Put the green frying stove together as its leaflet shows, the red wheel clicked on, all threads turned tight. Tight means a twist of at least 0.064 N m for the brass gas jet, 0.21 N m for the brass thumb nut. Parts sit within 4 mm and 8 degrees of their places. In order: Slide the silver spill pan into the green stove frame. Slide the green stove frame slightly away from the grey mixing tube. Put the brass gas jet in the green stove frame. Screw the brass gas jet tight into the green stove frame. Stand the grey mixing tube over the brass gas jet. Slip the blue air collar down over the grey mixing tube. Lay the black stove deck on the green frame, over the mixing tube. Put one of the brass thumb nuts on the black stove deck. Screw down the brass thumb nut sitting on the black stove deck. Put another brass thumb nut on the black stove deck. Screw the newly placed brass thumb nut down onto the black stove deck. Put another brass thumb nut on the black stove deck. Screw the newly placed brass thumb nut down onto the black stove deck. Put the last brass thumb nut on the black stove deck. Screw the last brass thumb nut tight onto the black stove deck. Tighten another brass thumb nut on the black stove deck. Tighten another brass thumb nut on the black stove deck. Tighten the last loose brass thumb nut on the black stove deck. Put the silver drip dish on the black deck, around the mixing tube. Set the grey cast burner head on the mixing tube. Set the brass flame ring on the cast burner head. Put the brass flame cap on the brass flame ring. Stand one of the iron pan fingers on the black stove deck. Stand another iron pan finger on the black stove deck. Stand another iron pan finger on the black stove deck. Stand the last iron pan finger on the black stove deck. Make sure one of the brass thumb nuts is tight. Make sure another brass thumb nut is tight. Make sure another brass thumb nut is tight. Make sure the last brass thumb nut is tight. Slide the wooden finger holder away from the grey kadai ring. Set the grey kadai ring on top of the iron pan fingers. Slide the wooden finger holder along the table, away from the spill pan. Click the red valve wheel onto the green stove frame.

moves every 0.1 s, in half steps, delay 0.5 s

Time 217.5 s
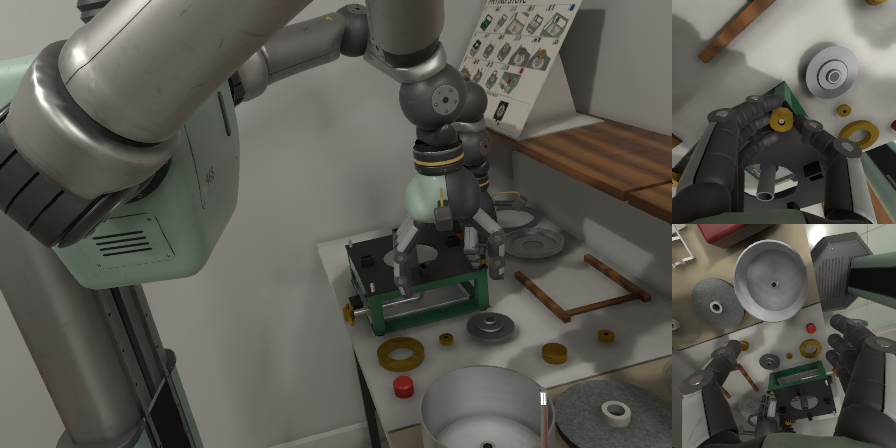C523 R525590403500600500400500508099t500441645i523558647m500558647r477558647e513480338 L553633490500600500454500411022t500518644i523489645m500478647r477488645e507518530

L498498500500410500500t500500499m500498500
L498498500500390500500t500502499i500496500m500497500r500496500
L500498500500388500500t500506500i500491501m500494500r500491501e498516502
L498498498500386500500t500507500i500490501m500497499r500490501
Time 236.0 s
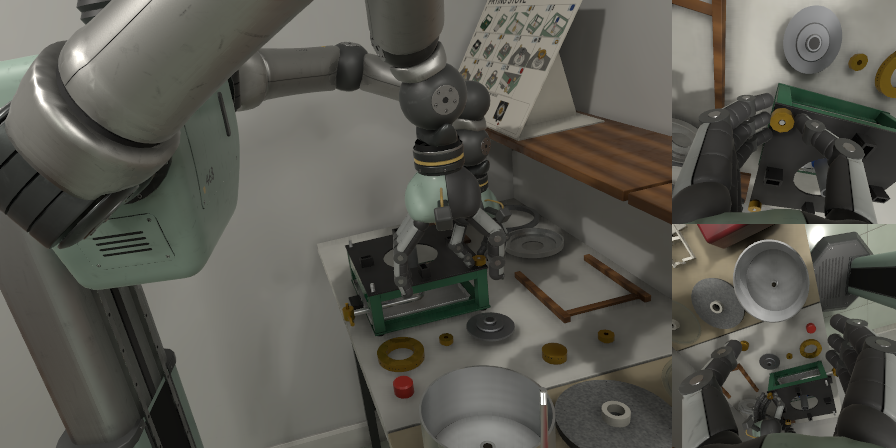C523 R525590403500600500400500508099t500441645i523558647m500558647r477558647e513481338 L552633490500600500406500467025t500520645i523481646m500477647r477481646e501535535

L500498500500610500500m500510497
L502498498502610500500i500502500r500502500
L502498498502612500500
L502498496500612500500e513482489
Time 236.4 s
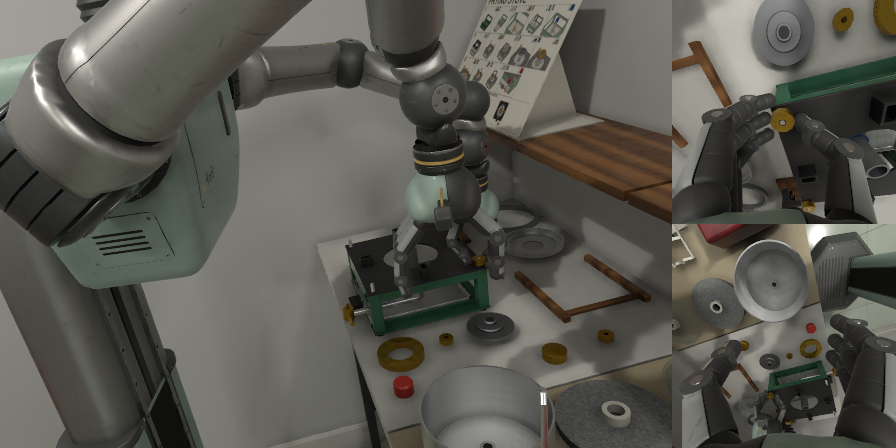C523 R525590403500600501400500508099t500441645i523558647m500558647r477558647e513480339 L552633490500600500406500533023t500519644i523483646m500478647r477483646e502533535

L502498496500610500500m500511498
L502496494500612500500
L502498494500612500500
L502498494500610500500e509486489
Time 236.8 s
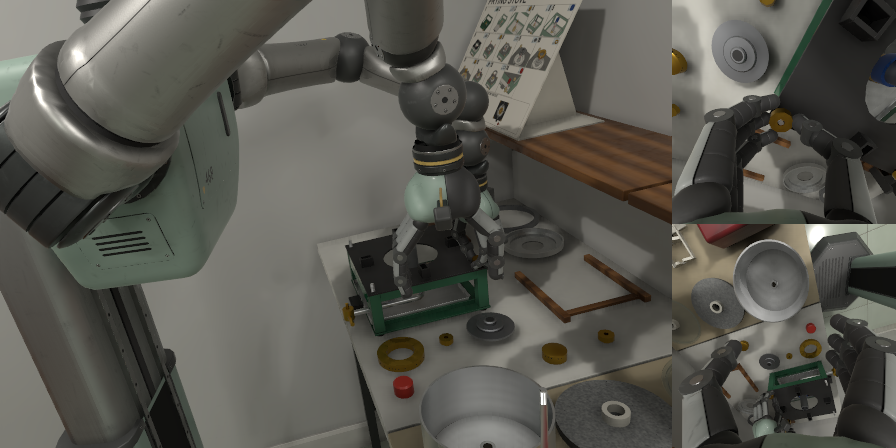C523 R525590403500600500400500508099t500441645i523558647m500558647r477558647e513480339 L552633491500600500462500592022t500517644i523487645m500478647r477487645e502530535

L500498494502612500500
L499498492502612498500
L497498492500610500500e511480489
L497498492500612500500t500490497m500511497
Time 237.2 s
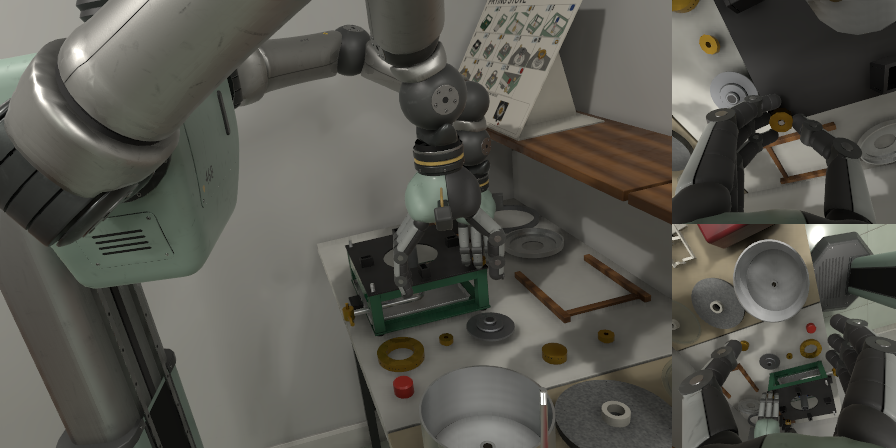C523 R525590403500600500400500508099t500441645i523558647m500558647r477558647e513480339 L553633491500600500534500594022t500518644i523487645m500478647r477488645e504527534

L495498492500612500500
L495498492500610500500t500491497
L495500492500610500500e507496491
L494500494500610500500t500492497e506496494
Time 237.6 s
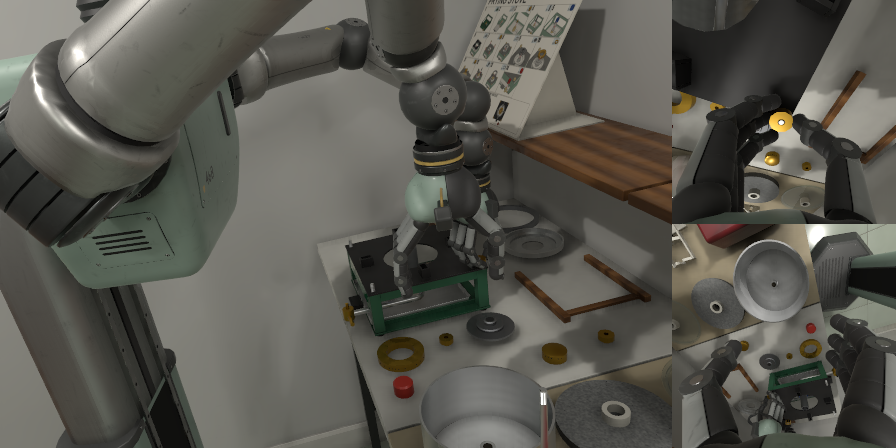C523 R525590403500600500400500508099t500441645i523558647m500558647r477558647e513480338 L554633491500600500596500528022t500518644i523487645m500478647r477488645e506523532

L494498494500610500500i500499500m500510497r500499500e504502496
L494498496500612500500t500493498m500511497
L494500496500610500500m500511497
L494500496500610500500e502508498
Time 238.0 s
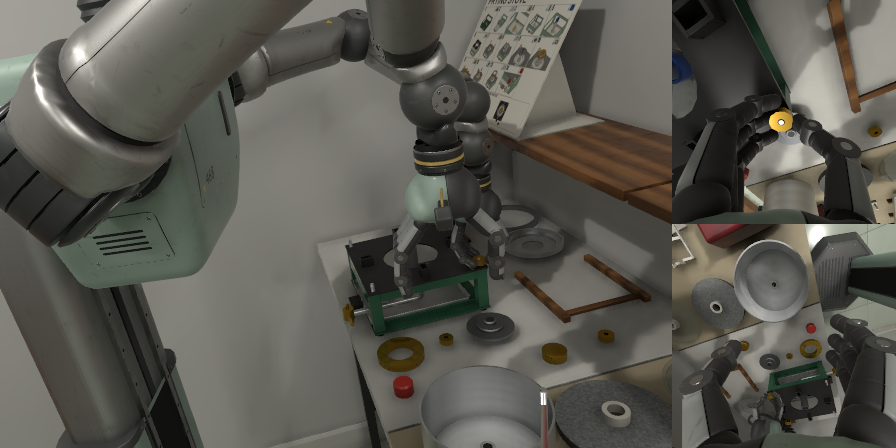C523 R525590403500600500400500508099t500441645i523558647m500558647r477558647e513480338 L554633490500600500585500447022t500517644i523487645m500478647r477488645e507520530

L494498498500602500500
L494498500500566500500m500510497
Lt500494498m500512497
L498500498
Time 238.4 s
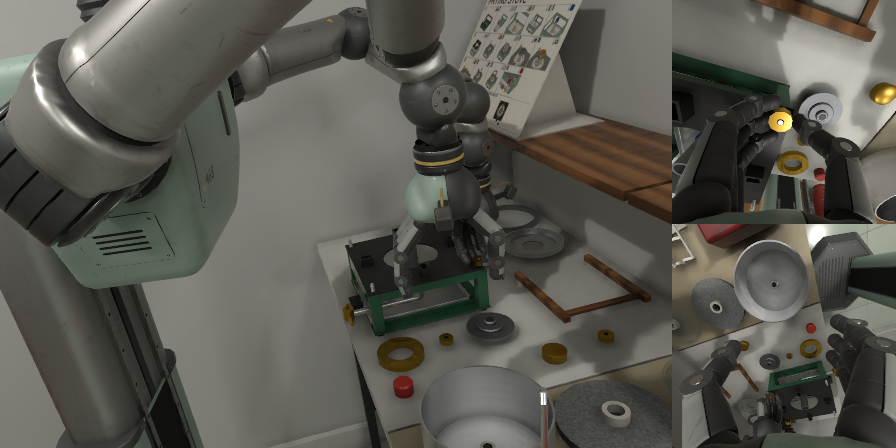C523 R525590403500600500400500508099t500441645i523558647m500558647r477558647e513480339 L553633490500600500517500401022t500517645i523487645m500477647r477487645e507519530

L498500498500500500500
hold
Lt500496498m500508498
L498498500500498500500t500499499m500503499
